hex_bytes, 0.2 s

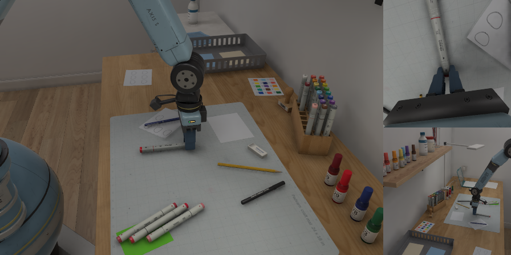R -8 571 717, 0 100 0, -16 0 99, 15. Camera 589, 0 58 81, 100 0 0

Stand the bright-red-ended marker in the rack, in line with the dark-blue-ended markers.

7E78066E1801744800FFA
